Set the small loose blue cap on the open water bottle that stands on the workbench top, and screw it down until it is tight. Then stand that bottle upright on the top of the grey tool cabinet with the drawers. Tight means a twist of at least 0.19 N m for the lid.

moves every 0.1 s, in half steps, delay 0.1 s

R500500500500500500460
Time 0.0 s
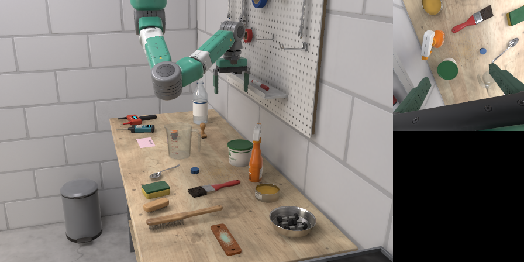C521 R533608645500600500404500473110e476583590

R493514502500496500460
R482536504500488500460
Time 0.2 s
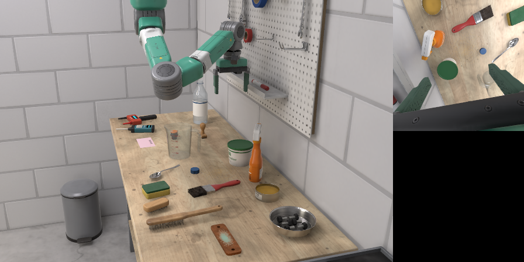C521 R533609645500600500404500473087e475583590

R468562506500478500475
R457582508500470500500
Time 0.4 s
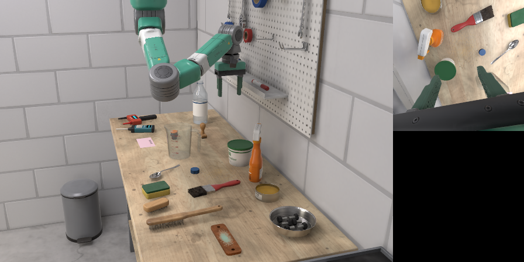C521 R530615646500600500406500466062e471586590

R450592510500466500500
R449596512500464500500
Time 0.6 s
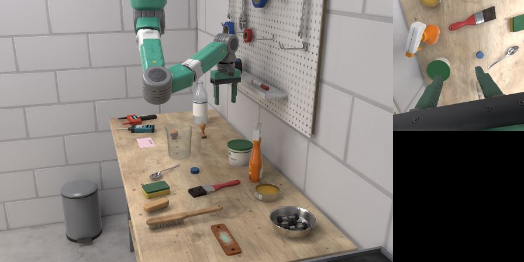C521 R525624647500600500411500455062e463588590

R450598510500464500500e430512503
R448598509500466500500e426524515
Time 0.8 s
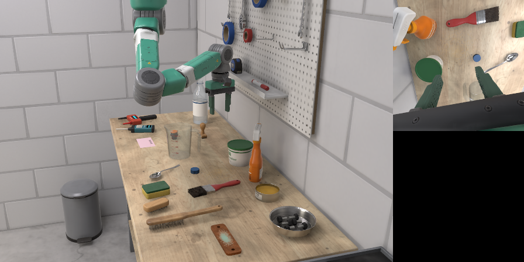C521 R520635648500600500417500444062e457589590

R448596509500466500500e423536527
R450596510500466500500e426534530
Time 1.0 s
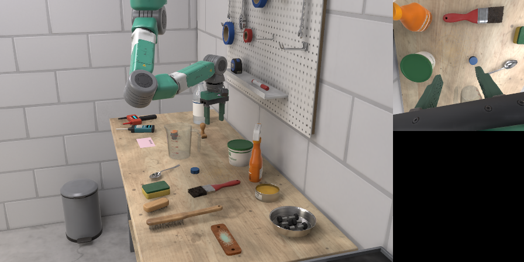C521 R515645649500600500425500434062e449592593

R450596510500464500500e428530534
R450596510500464500500e427528535
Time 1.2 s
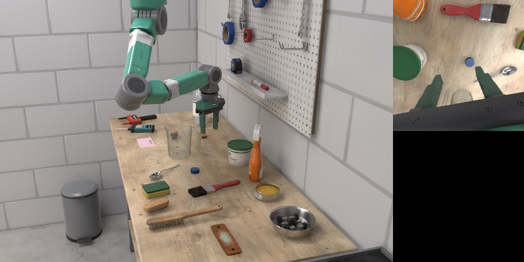C521 R508657650500600500436500423062e442595596

R450596510500466500500e441516526
R450594510500466500500e451510523
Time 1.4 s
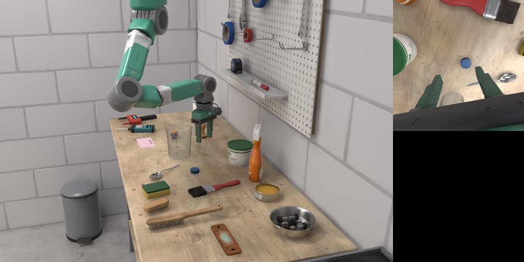C521 R504665651500600500443500418062e435598600

R457582508500470500500e468502513
R467560508500478500500e483498502
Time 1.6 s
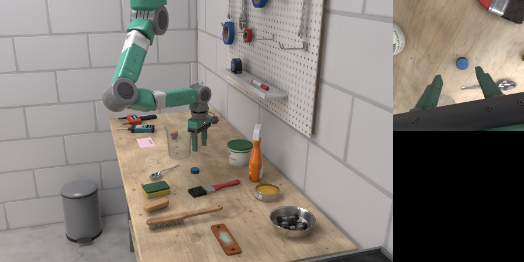C521 R500674652500600500453500412062e432598601

R482536501500488500500
R493514500500494500500
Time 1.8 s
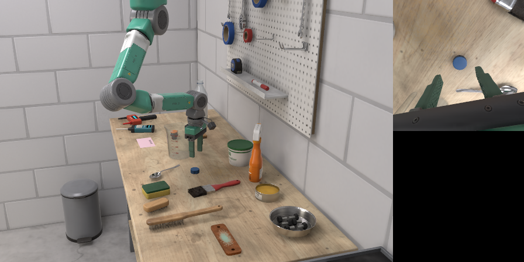C521 R497678652500600500458499409062e431598601

R499502502
hold
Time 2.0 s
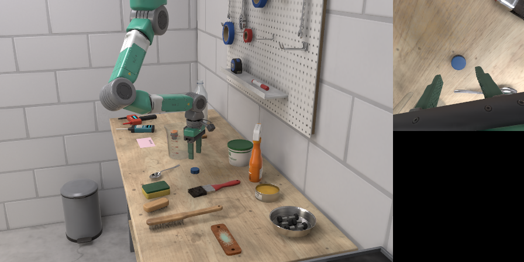C521 R497678652500600500459500409062e432598601

R500500500
R501506498
R500530500
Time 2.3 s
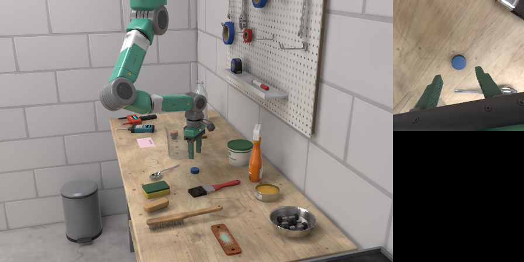C521 R497678652500600500459500409062e432598601

R500554500
R500566500
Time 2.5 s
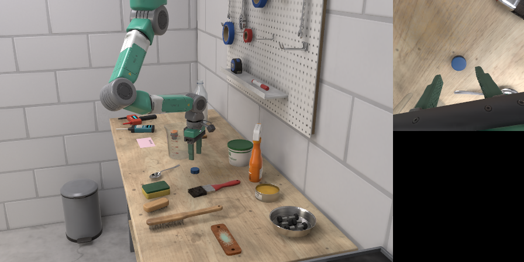C521 R497682652500600500459500409062e432599602

R498566499e502520517
R498558499
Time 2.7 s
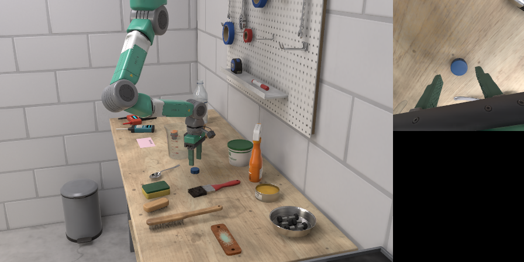C521 R497689652499600500459499409062e433601603

R498546499
R501524498
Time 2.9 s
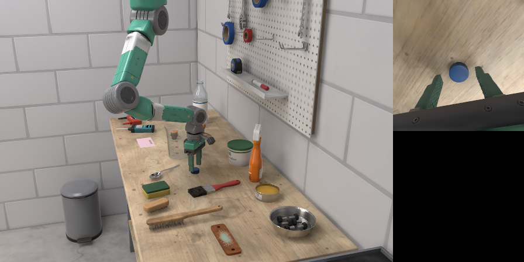C521 R497695652499600500459500409062e434603605

hold
R500500500
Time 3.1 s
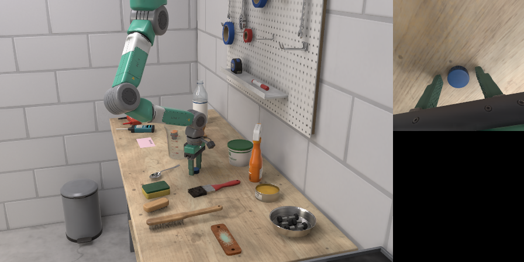C521 R497697652500600500459500409062e434603605

R500500500500500500460
R500500500500500500460
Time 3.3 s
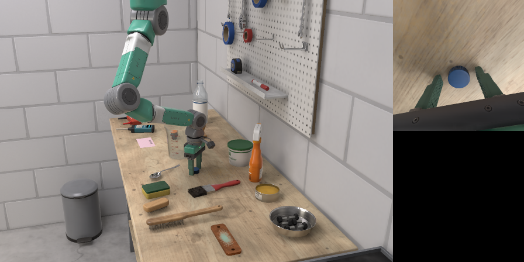C521 R497697652500600500459500409058e434603605

R500500500500500500460
R500500500500500500490
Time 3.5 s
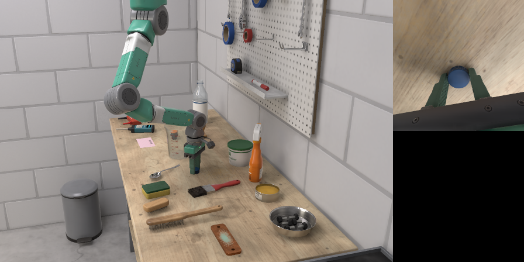C521 R497697652500600500459500409036e434603605

R500500500500500500490
R500500500500500500490
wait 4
R500498500
R500490500e496490502
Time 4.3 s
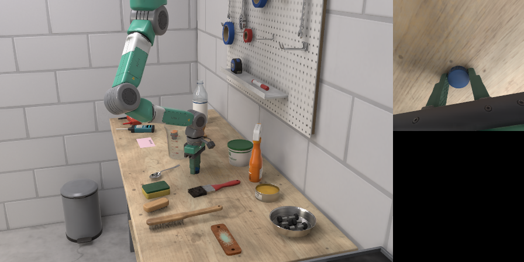C521 R497697652500600500459500409036e434603605

R500476500e496476502
R500462500e497460500
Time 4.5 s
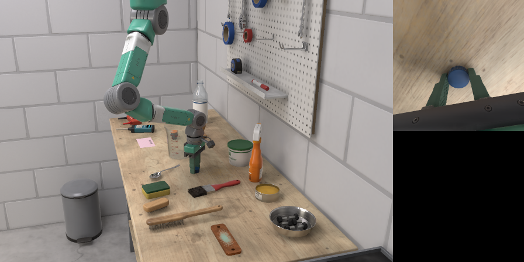C521 R497694652500600500459500409036e434601605

R500450500e500452497
R500444500e498448496
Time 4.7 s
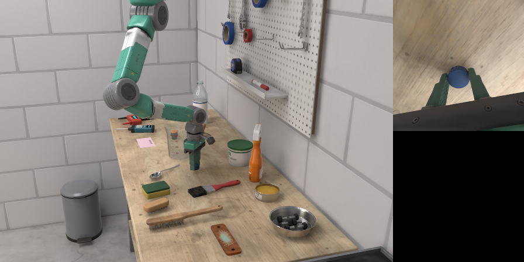C521 R497690652500600500459500409036e434596605

R500446500e498450496
R500452500e498454499
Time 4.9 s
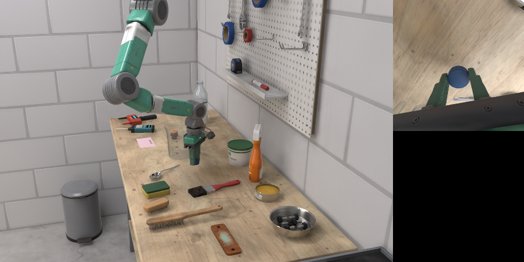C521 R497684652500600500459500409036e434591605

R500456500e498456499
R500458500e500456500
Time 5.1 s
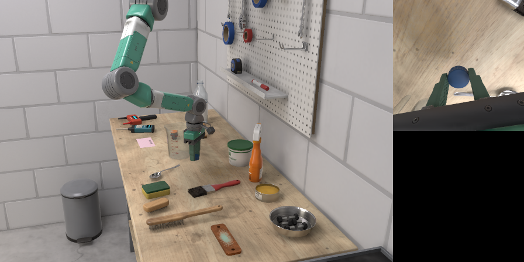C521 R497679652500600500459500409036e433586605

R500458500e500456500
R500458500e500456500
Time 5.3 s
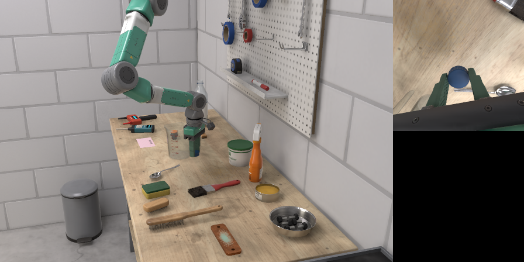C521 R497675652500600500459500409036e434582605

R500460500e499456502
R500470500e499460504
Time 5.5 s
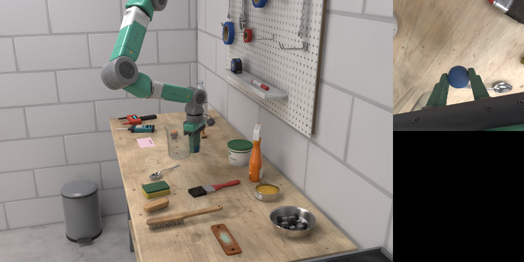C521 R497670652500600500459500409036e434577605

R500484500e500478503
Re500492500
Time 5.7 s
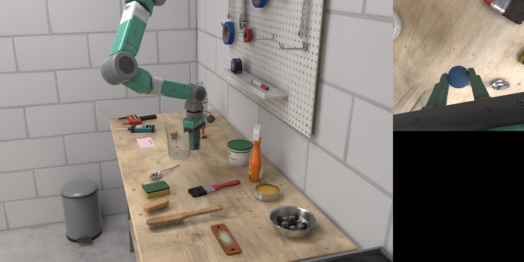C521 R497669652500600500459500409036e434574605

R500500500
hold
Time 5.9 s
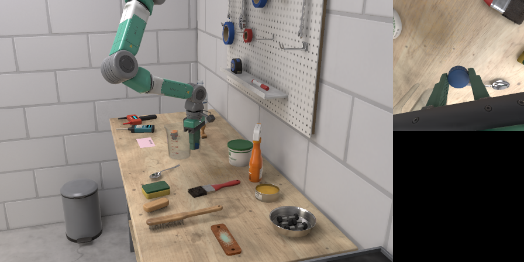C521 R497669652500600500459500409036e434575605

hold
hold
R501476508501494498500
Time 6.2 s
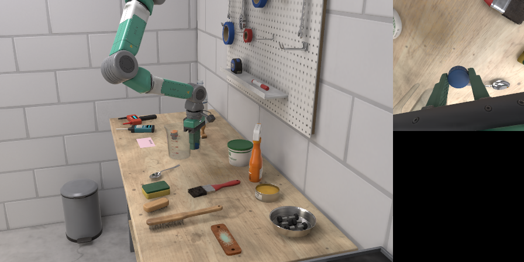C521 R497669652500600500459500409036e434575605

R499454522501486498500
R499442544502478497500
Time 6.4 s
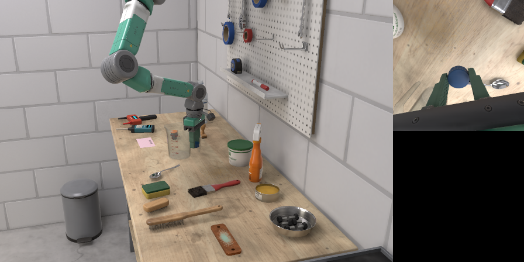C521 R497664654501600500463500407036e434573604

R499444569505474496500e519500494
R497454588508474493500e521514505
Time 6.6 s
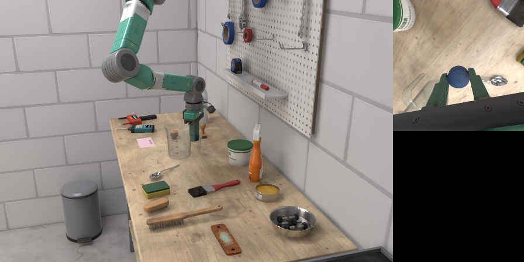C521 R497659660502600502471502404036e436573603

R495466601510476493500e524524518
R495476608510478493500e528532526
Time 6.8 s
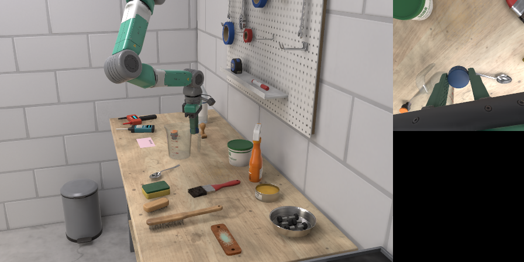C521 R496655670504600505480506402036e438575604

R495478611510478490500e532534531
R495480611510478490500e533536537
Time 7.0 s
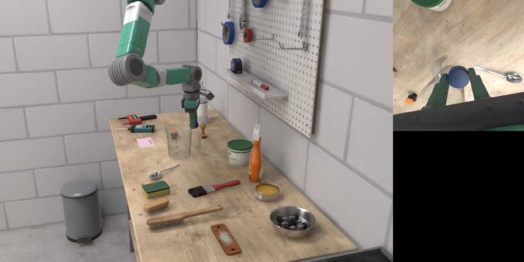C521 R496653682507599509488510401036e442579607

R493478610510480490500e532538541
R495476611510480490500e534540548
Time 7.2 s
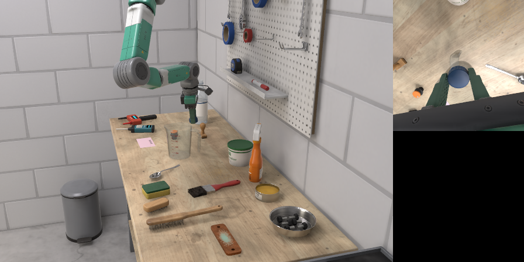C521 R495651693510599513495513401036e445583612

R493476610507478490500e536542556
R493474610506478492500e537542565
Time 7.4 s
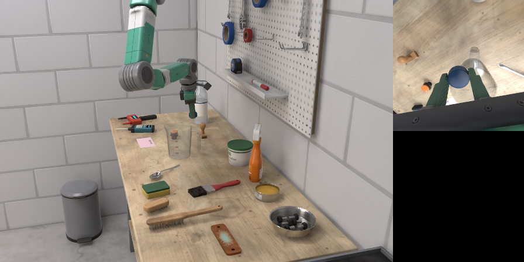C521 R495648704512598516503516401036e449587617

R492474611505478494500e534544575
R492472611504478495500
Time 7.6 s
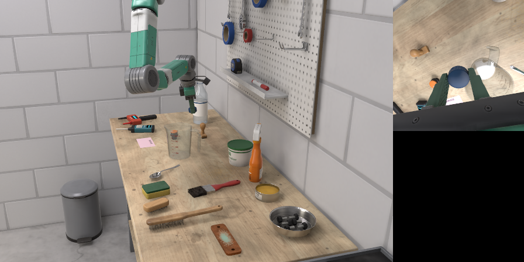C521 R494646715513597519511517402036e452591624

R493470610502478494500
R493470607501480496500
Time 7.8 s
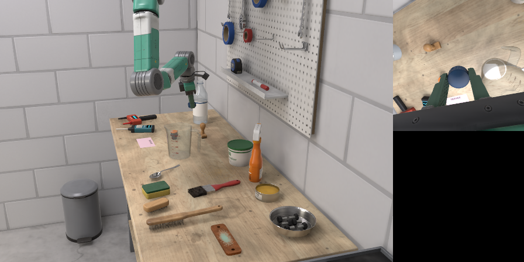C521 R493642729513597521521518404036e455596634

R490470607500480497500
R492468608498480499500
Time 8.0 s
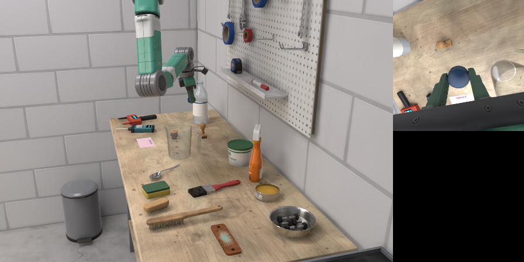C521 R492640737513597521526517405036e457599644

R493466607497478500500
R493466607496478499500
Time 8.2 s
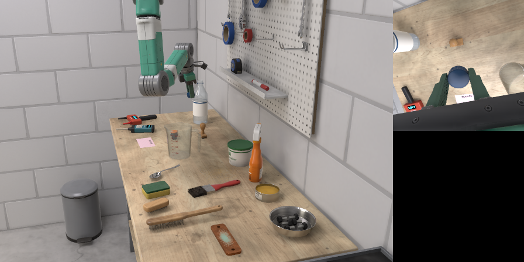C521 R491635751511597521535516408036e458601656

R490466607496478499500
R491466606496480502500
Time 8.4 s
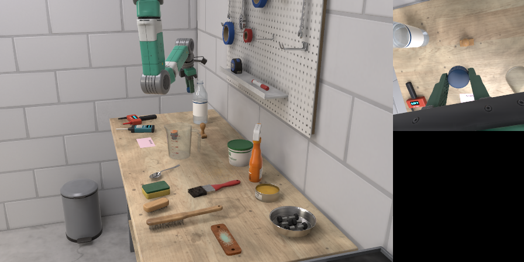C521 R490633759510597520541515410036e458601669

R494468605496480502500
R501472606494480501500
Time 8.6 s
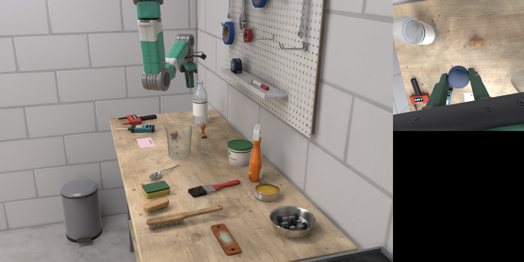C521 R490630770507598519547514413036e457600682

R507476605493478500500
R518482603492478501500
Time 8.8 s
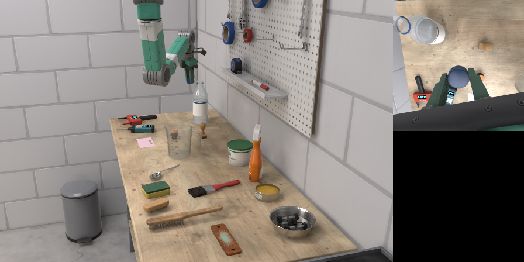C521 R490627781506598517554511416036e457597694

R527488602489480502500
R535492601489480502500
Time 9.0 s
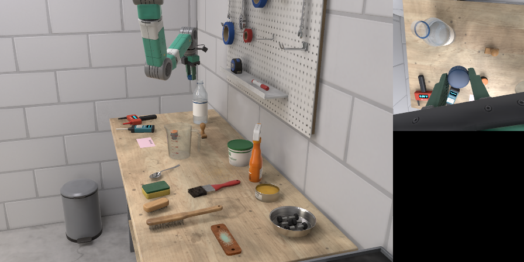C521 R493626793503599512561507421036e458591706

R541496600486480502500
R544500595486480502500
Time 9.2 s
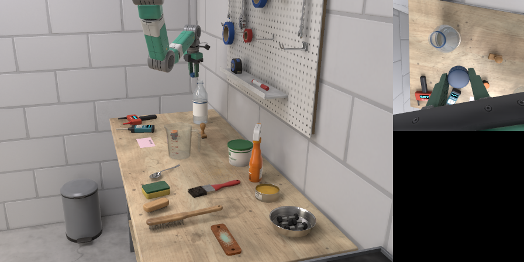C521 R496626801502600508565505424036e462584718

R541500590489482502500
R535500571492486501500
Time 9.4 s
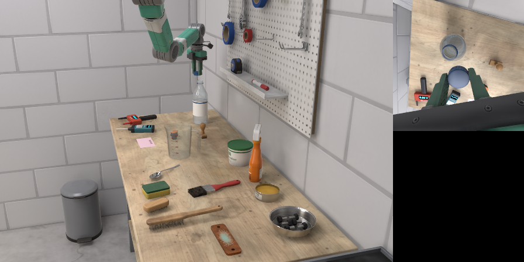C521 R501626810501600503570502429036e467574729

R523500549494490501500
R512500524
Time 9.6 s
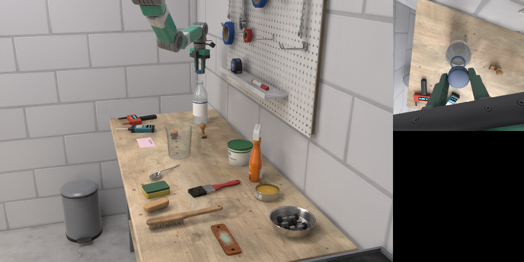C521 R503625816500600501573500432036e471565735

R504502508
R500502500500500500500
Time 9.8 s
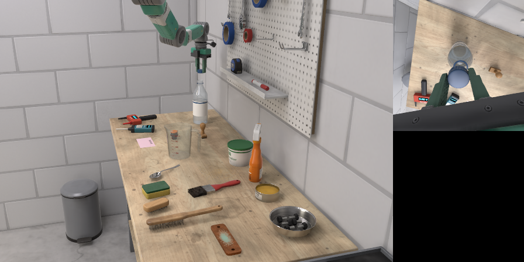C521 R504625817500600501573500432036e472564736

R500502500
hold
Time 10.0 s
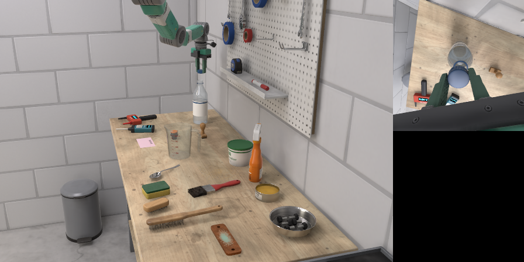C521 R504625817500600501573500432036e472563736

hold
R496520492
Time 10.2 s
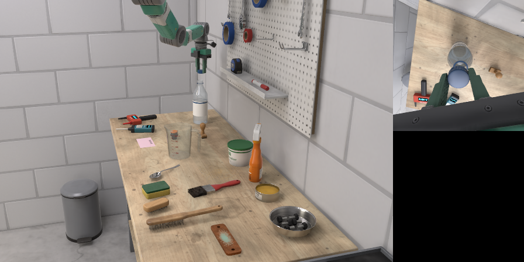C521 R504626817500600501573500432036e472563736

R491538486
R491546486
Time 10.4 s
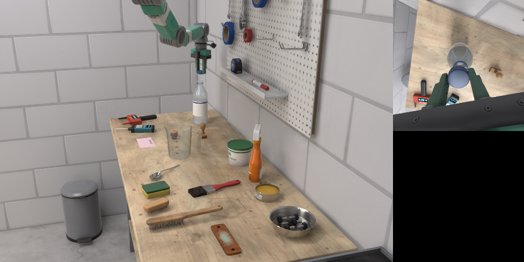C521 R503630815500600500573500432036e471565735

R495538494
R500530497
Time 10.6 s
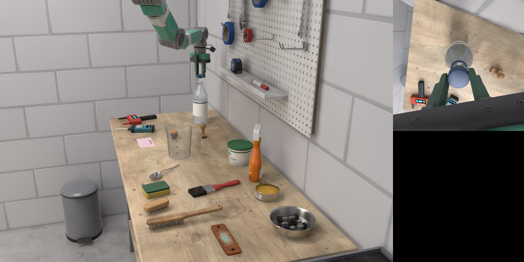C521 R502633815500600500573500432036e471566734

R501524498
R500518500
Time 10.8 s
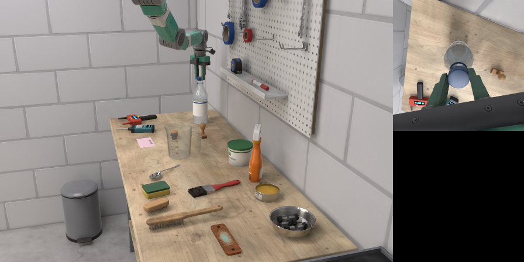C521 R502636815500600500573500432036e471566734

R500516500
R498510499
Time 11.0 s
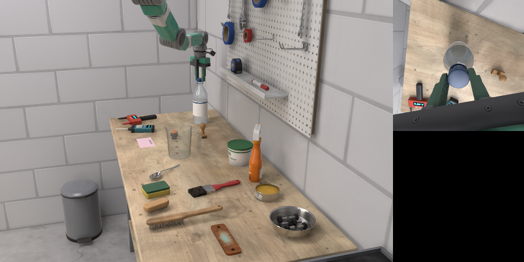C521 R502637815500600500573500432036e472566735

hold
hold
